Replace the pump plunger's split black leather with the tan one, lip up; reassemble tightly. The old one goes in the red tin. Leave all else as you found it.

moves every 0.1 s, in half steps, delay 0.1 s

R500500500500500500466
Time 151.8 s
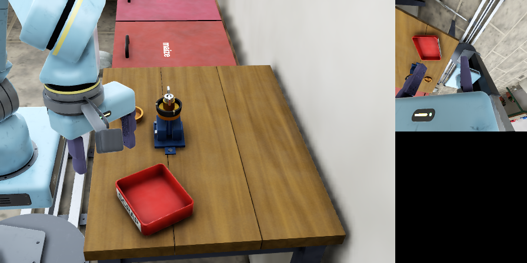C540 R473602351501599487433491427072e426553424

R502502506505496496500
R506504515513488489500
R509506529513474490500
R513510544507460497500
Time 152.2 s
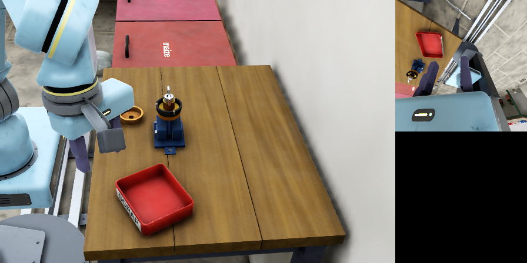C540 R474603353506600493437498422039e425553424

R517516560503446501500
R519520570501436502500
R519520574501432502500
R522520577501428502500
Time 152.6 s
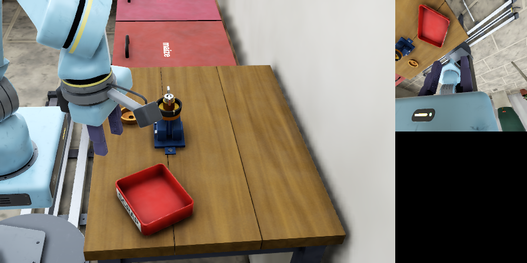C540 R477606366507600498475500403038e421551428

R521520574501428502500
R520520574501430502500
R520520574501432502500
R519520576501430502500
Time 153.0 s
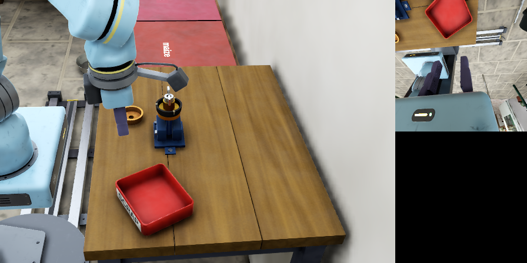C540 R482611382506600501528500404038e417549433

R519522576500428500500
R520522574498430501500
R520520574499430503500
R519520576499428503500
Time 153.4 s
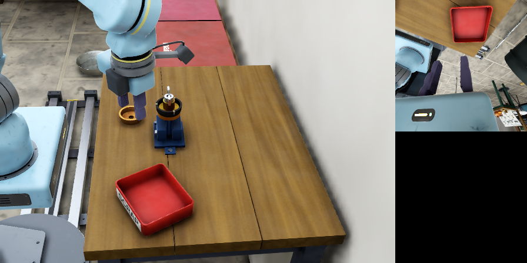C540 R487615399503600503573499432038e416548437

R519520574500430500500
R520520574500430500500
R520520574498430501500
R520522574498430501500
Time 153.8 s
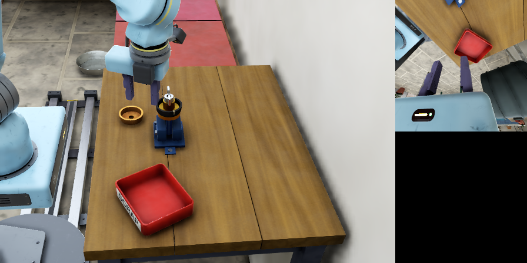C540 R491620415501600503598500479038e416548440

R520522572498430501500
R520520572497430499500
R521520575499430498500
R520520574500430500500
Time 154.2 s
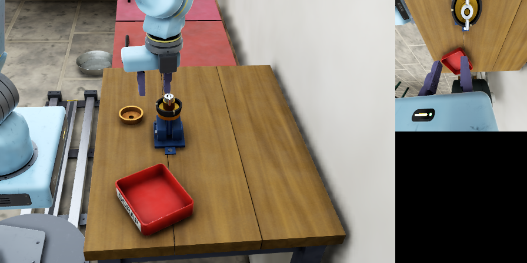C540 R495624431500600501595500532038e419548442

R520520567500434500500
R517516560499442498500
R511512545499458498500
R507510529499472498500
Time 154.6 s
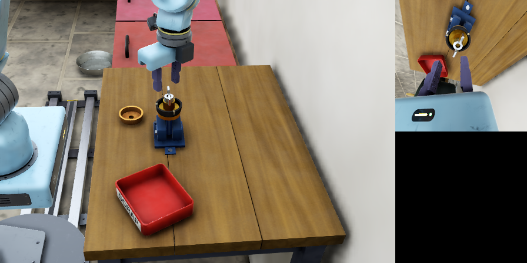C540 R500628445500600500570500571038e423549444

R503504514500486500500
R502500506
R503500501500500500500
R500500500
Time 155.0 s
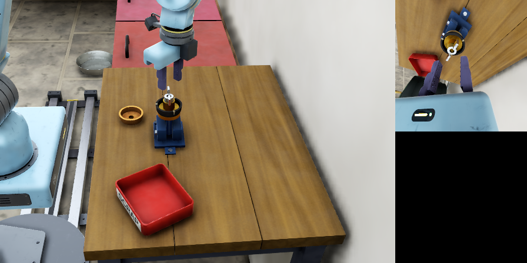C540 R500629448500600500563500577038e424550445

hold
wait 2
R497512499
R497524497
R497534499
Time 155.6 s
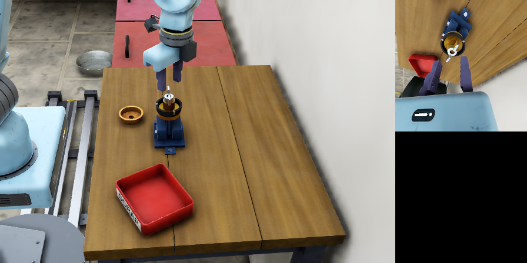C540 R500631448500600500563500577038e424550445

R497536499499498498500
R496530501499484498500
R495518504500466500500
R493508505500452500500e499500487
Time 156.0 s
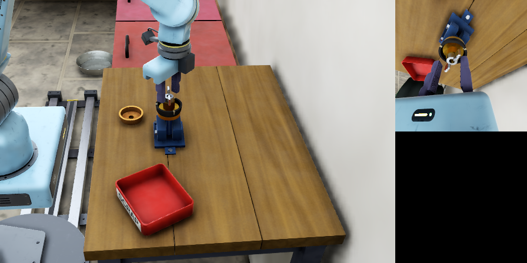C540 R499638448500600500557500582038e426550444

R491502504500444500500e495498487
R490500502500440500500e493498494
R490500502500440500500
R489500500500440500500
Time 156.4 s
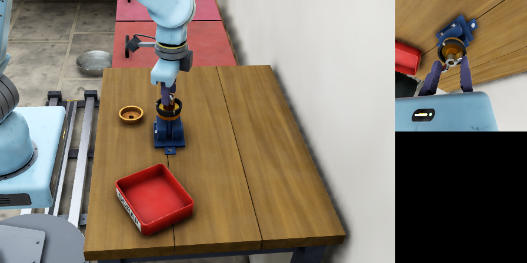C540 R498638449500600500518500598038e425550443

R488500498500440500500
R491500499500450500500
R493500498500466500500
R496500500500482500500
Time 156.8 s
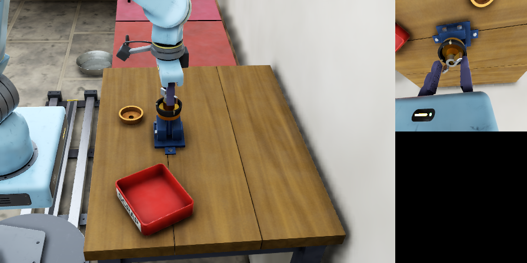C540 R496638449500600500478500598038e424549442

hold
hold
R487496488500506500524
R473494474500512500500
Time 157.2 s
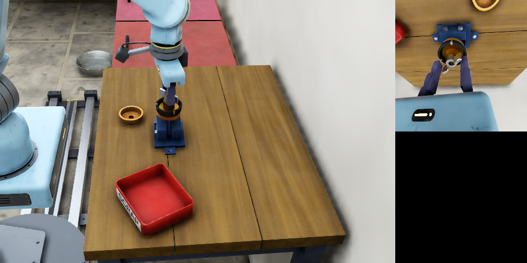C540 R495638448500600500474500596038e423549442

R475496458500516500500
R493498449501516502500
R520500451501518502500
R542500466500518500500
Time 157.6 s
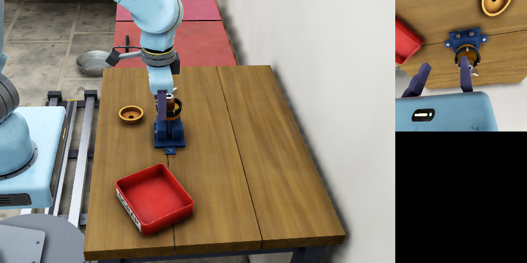C540 R492637439500600500485500599062e419548441

R554500494500518500500
R551500521500518500500
R532500543500518500500
R507500555500518500500
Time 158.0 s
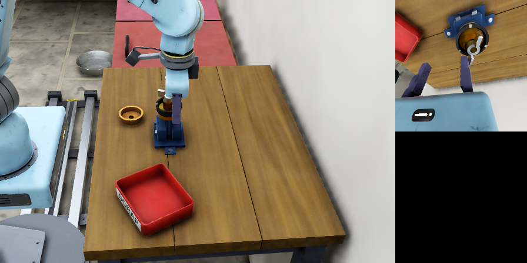C540 R502637440500600500499500600062e427551439

R477498550499516498500
R456498537500516500500
R444498509500518500500
R448500482500518500500
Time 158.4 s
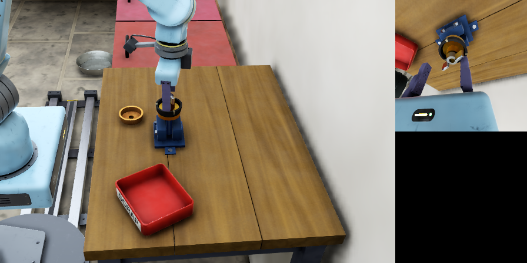C540 R496637448500600500511500599062e425550443

R463500456500518500500
R491500444500518500500
R521500449501518502500
R542498464501516502500
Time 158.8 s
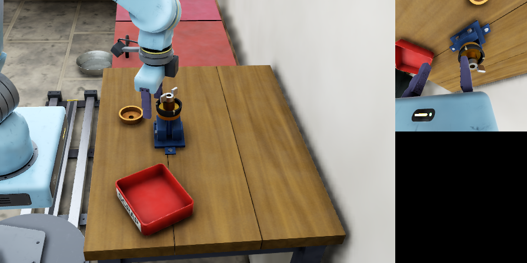C540 R491637439501600500525500597062e418548443

R555500493500516500500
R553500520500518500500
R532500543500518500500
R509500555500518500500
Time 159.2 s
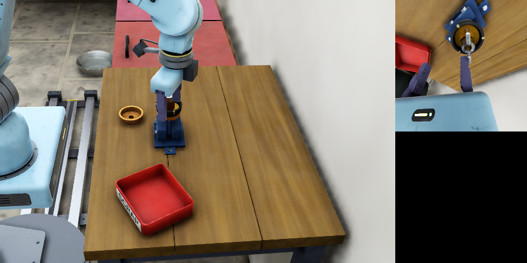C540 R501637440500600501538500593062e427551441

R479498551499518498500
R457500538500518500500
R444498509500516500500
R446500483500518500500
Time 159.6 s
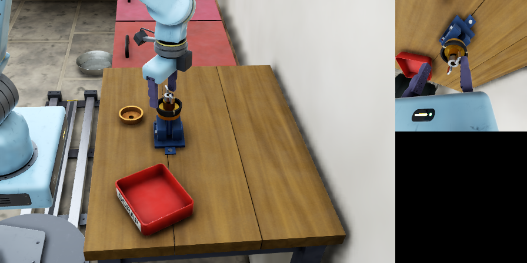C540 R496637449500600500550500587062e424550444

R463498456500518500500
R489498444501518502500
R519500450501518502500
R542500464500516500500
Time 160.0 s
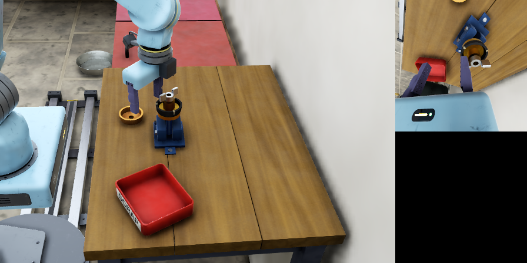C540 R491636440500600500561500579062e418548444

R553500492500516500500
R552500518500518500500
R535500544498518501500
R511500556497518499500
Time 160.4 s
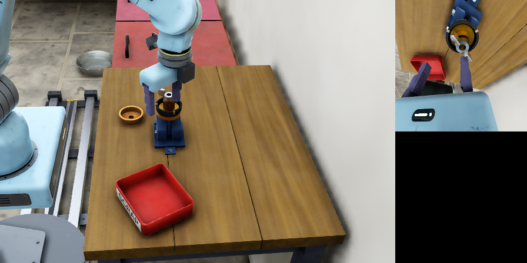C540 R501636440500600500571500571062e426550442

R480498553499518498500
R457498538502518499500
R444498511502516499500
R446500483500516500500
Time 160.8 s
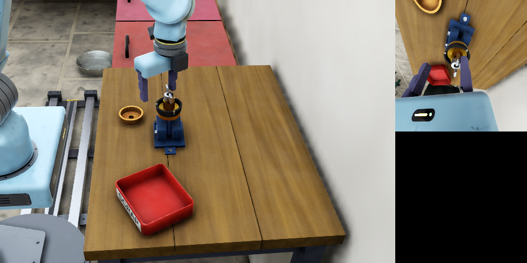C540 R496636449501600500580500561062e424549446

R464500458501518502500
R489500446501518502500
R519500450500518500500
R539500463500518500500
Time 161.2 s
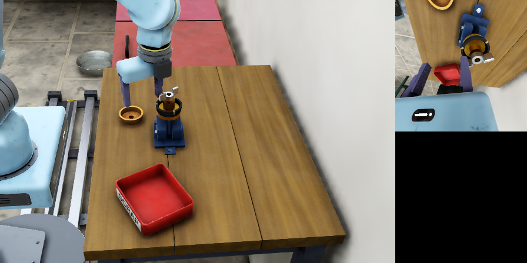C540 R490636441500600500587500550062e417548445

R546500486500516500500
R544500508498514501500
R533498528498512501500
R525500535500512500500
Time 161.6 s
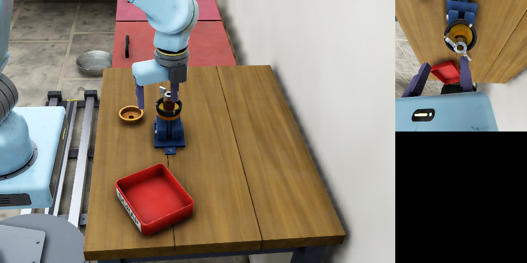C540 R499636439500600500592500539062e425550444

R526502526e521508498
R527506513
R513508512
R495508521500500500481
